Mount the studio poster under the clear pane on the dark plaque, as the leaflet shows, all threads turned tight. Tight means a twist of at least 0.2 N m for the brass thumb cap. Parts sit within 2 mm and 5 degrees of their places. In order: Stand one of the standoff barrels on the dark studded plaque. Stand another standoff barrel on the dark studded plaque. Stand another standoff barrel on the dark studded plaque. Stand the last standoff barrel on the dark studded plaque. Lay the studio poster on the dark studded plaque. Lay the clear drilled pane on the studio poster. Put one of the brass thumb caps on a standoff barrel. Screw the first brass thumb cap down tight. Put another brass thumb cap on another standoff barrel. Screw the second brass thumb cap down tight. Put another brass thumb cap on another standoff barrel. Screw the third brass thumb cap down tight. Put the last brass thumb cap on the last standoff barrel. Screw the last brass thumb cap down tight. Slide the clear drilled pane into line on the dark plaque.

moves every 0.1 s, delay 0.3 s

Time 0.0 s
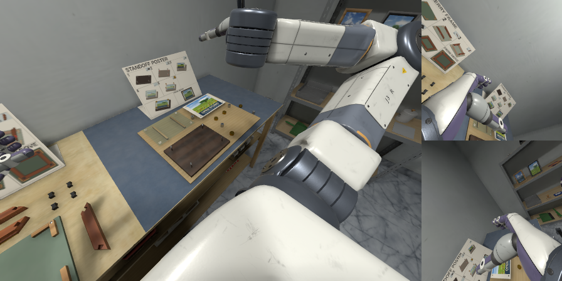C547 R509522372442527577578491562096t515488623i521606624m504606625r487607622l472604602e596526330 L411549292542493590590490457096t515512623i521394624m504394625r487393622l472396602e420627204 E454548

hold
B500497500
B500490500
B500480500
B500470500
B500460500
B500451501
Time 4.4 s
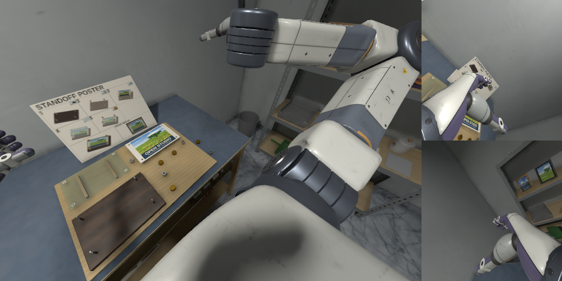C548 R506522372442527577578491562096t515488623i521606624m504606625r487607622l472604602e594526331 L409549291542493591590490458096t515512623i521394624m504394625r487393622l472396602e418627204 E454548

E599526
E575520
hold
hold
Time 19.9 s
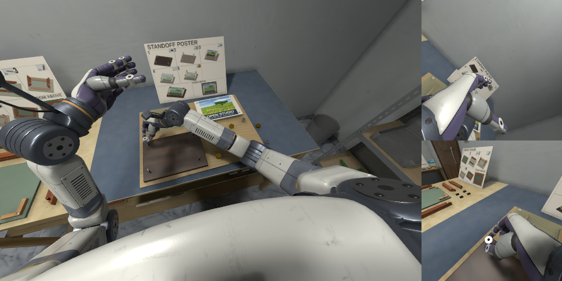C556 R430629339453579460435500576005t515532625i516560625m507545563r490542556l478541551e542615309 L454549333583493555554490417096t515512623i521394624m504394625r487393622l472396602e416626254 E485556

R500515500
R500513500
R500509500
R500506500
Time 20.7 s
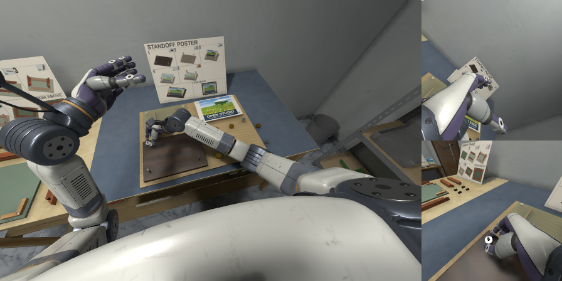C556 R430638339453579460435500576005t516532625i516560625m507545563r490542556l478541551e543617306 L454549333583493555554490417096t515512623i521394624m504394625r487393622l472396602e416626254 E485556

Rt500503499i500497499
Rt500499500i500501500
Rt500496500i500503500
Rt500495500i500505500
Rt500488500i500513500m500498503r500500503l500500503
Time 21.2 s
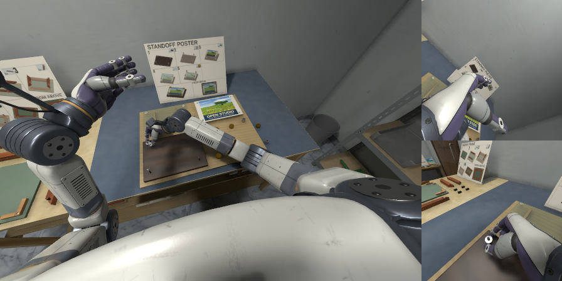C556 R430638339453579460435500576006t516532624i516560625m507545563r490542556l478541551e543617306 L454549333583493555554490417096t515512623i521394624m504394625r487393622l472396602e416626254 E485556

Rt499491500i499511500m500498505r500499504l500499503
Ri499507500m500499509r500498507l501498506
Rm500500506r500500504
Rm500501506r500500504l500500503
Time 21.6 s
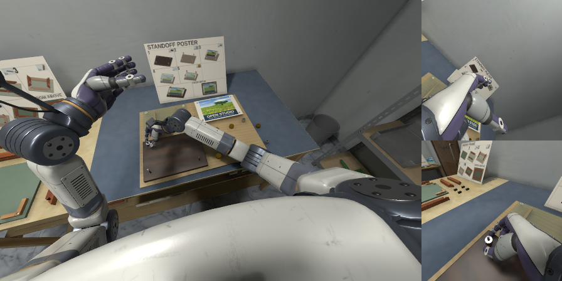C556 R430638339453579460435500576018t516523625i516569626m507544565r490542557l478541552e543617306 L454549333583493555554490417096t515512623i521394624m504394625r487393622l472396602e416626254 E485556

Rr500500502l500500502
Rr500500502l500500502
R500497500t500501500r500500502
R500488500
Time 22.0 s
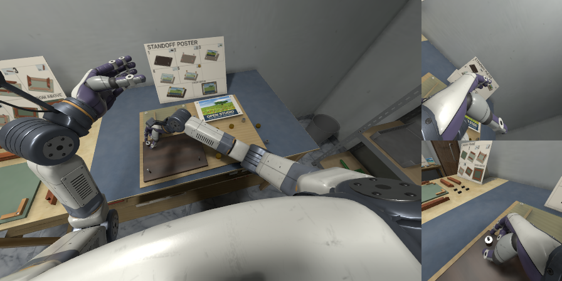C556 R430638339453579460435500576024t515520624i515573625m507543573r490541563l478540557e543617306 L454549333583493555554490417096t515512623i521394624m504394625r487393622l472396602e416626254 E485556

R503476502r500499501
R512468511500501499500
R523467521500502499500
R534478531501505499500
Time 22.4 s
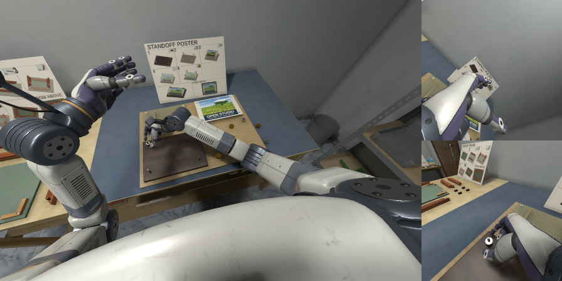C556 R430635339453579460435500576023t515520624i515573625m507544574r490541565l478539559e543617307 L454549333583493555554490417096t515512623i521394624m504394625r487393622l472396602e416626254 E485556

R542490537501508499500
R546498539501510498500
R545500539501510498500
R545500539501511497500
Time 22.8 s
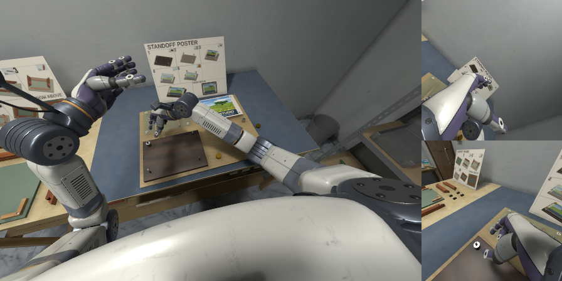C556 R440624348452580463439500579023t515520624i515573625m507544574r490540566l478539559e548613312 L454549333583493555554490417096t515512623i521394624m504394625r487393622l472396602e416626254 E485556

R544501539501511497500e527492504
R544505539502511497500
R543512538502511498500
R538521533501509498500
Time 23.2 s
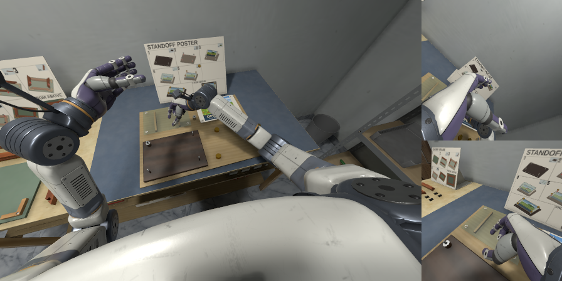C556 R458624364450582471451501587023t515520624i515573625m507544574r490540566l478539559e559612313 L454549333583493555554490417096t515512623i521394624m504394625r487393622l472396602e416626254 E485556

R531527528501507499500
R522524520501504499500
R514518512
R507509506500501500500
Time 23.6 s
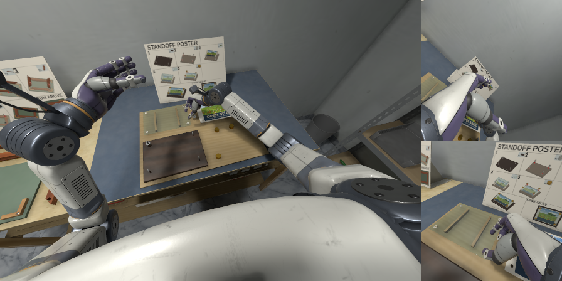C556 R474630378449584479463501593023t515520624i515573625m507544574r490540566l478539559e568610313 L454549333583493555554490417096t515512623i521394624m504394625r487393622l472396602e416626254 E485556

R504505503
hold
R501501501
hold
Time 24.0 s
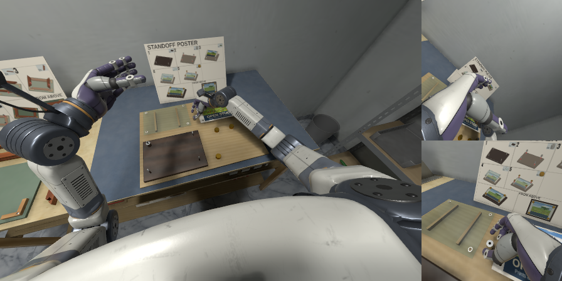C556 R479636383449584481466500594023t515520624i515573625m507544574r490540566l478539559e571611312 L454549333583493555554490417096t515512623i521394624m504394625r487393622l472396602e416626254 E485556

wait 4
R499500500
hold
hold
hold
R500503499t500505500i500494500
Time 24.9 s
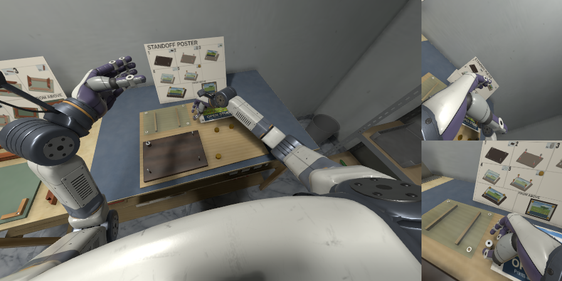C556 R479637383449584481466500594023t515520624i515573625m507544574r490540566l478539559e571611311 L454549333583493555554490417096t515512623i521394624m504394625r487393622l472396602e416626254 E485556

R499507499
R499510499t500505500i500494500
R500511500t500504500i500494500
R500509500t500504500i501494500
R500507500t500504500i501494500
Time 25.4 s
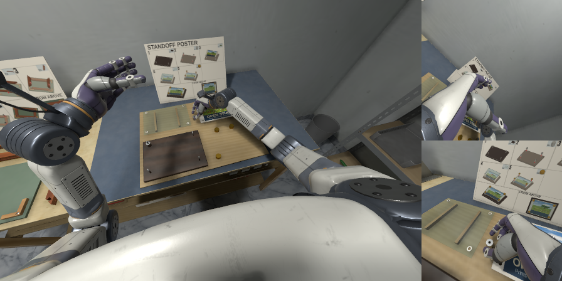C556 R479638383449584481466500594017t515525624i515569626m507544574r490540566l478539559e571612311 L454549333583493555554490417096t515512623i521394624m504394625r487393622l472396602e416626254 E485556

Rt500505500i501494500
Rt500505500i500494500
Rt499505500i500494500
Rt500503499i500496499
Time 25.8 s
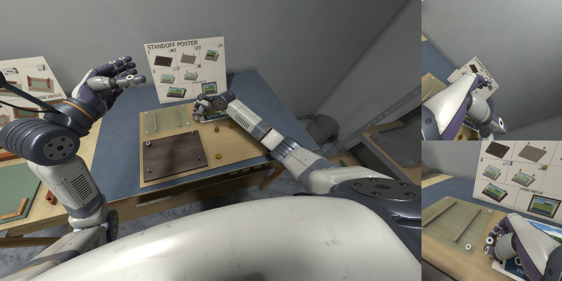C556 R479641383449584481466500594009t515529625i516562626m507544574r490540566l478539559e570612310 L454549333583493555554490417096t515512623i521394624m504394625r487393622l472396602e416626254 E485556

Rt501507498i502492497m500500498r500500498l501500499
Rt501511496i502488495m500500497r500500497l501500497
Rt501512496
Rt501513496i502488496m500500497r500500497
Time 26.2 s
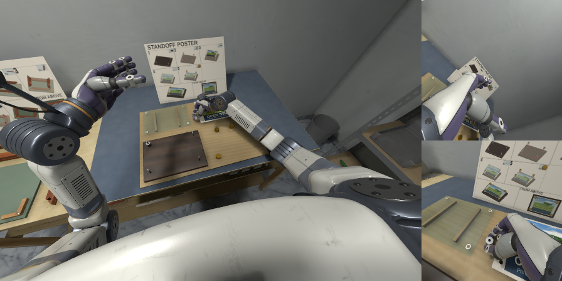C556 R479641383449584481466500594006t515530625i515560626m507544574r490540566l478539559e570612310 L454549333583493555554490417096t515512623i521394624m504394625r487393622l472396602e416626254 E485556

Rm500500497r500500497l501500498
R500495500m500500497l501500498
R500485500m500500497r500500497l500500498
R498471496500499500500m500500497l500500498
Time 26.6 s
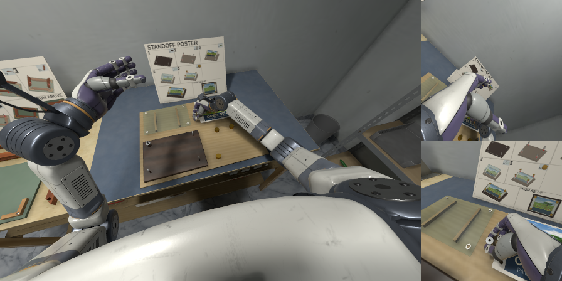C556 R479641383449584481466500594005t515531624i516559625m507544570r490540562l479540556e570613310 L454549333583493555554490417096t515512623i521394624m504394625r487393622l472396602e416626254 E485556

R494461489500497500500
R488462478500495500500t502513497m500500497r500501498l500501498
R482471466500493499500
R478486456500491499500
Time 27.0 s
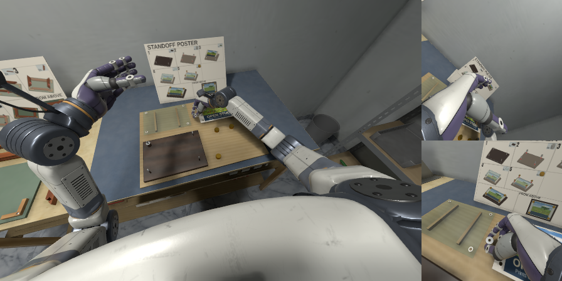C556 R479634382449584481465500594005t515531624i516559626m507544567r490540559l479540554e571611311 L454549333583493555554490417096t515512623i521394624m504394625r487393622l472396602e416626254 E485556

R475494452500489500500m500501498r500501498l500501499
R475499451500488500500
R474500450499487500500e494506496
R474501451499487500500r499502499e493505497
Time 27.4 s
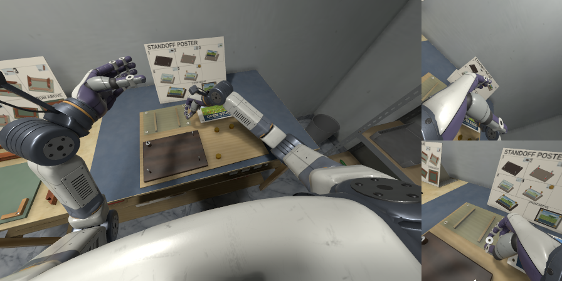C556 R472624368452584476456500590005t515532625i516559626m507544564r490541558l478541552e570610312 L454549333583493555554490417096t515512623i521394624m504394625r487393622l472396602e416626254 E485556

R474500451499487501500
R475500451500488500500
R474500450500488500500
R475501451500488500500
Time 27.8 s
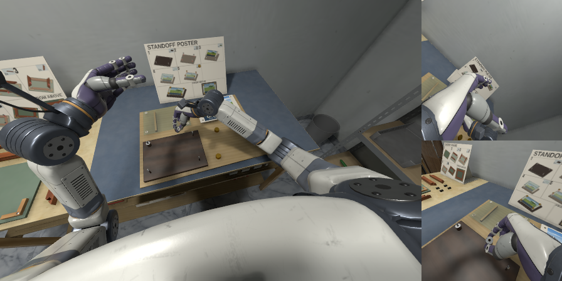C556 R461624348456584468441500581006t515532625i516559626m507545563r490542556l478541551e568613310 L454549333583493555554490417096t515512623i521394624m504394625r487393622l472396602e416626254 E485556

R474502450499489500500
R476504453500491500500
R479504458500493500500
R483504467500495500500
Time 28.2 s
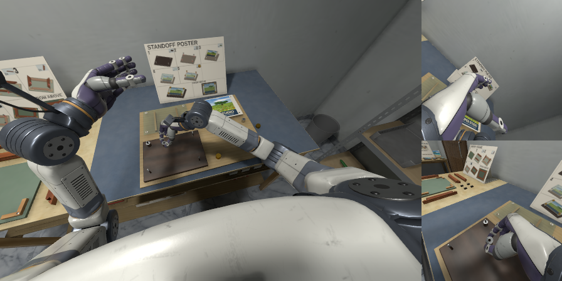C556 R452624328462584462429500570006t515532625i516559626m507545563r490543556l478541551e562616308 L454549333583493555554490417096t515512623i521394624m504394625r487393622l472396602e416626254 E485556

R488503477
R493502487
R497501493
R499500496
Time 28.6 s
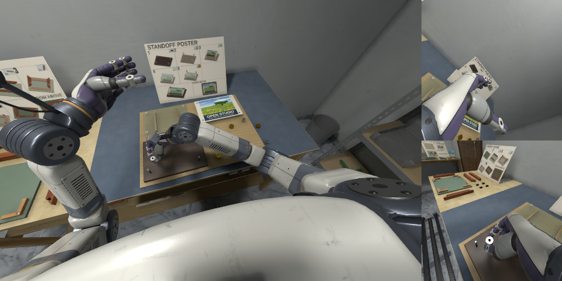C556 R444626312466584458423500564006t515532625i516559626m507545563r490543556l478541551e555619305 L454549333583493555554490417096t515512623i521394624m504394625r487393622l472396602e416626254 E485556

hold
hold
hold
hold
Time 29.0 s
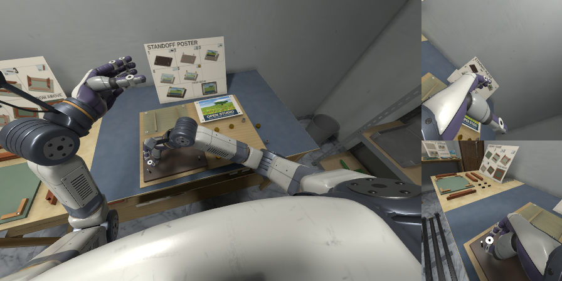C556 R442626309466584458423500564006t515532625i516559626m507545563r490543556l478541551e554620304 L454549333583493555554490417096t515512623i521394624m504394625r487393622l472396602e416626254 E485556

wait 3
R496500497
R493500493
R490501490t503512496
R491502490
R494503493
R497504497
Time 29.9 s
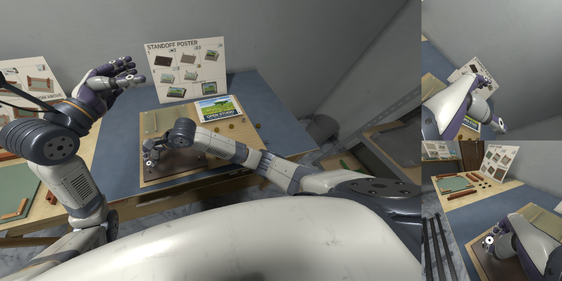C556 R441626308466584458423500564006t515532625i516559626m507545563r490543556l478541551e552620303 L454549333583493555554490417096t515512623i521394624m504394625r487393622l472396602e416626254 E485556

R499505499
R500506500
R500508500
R500510500
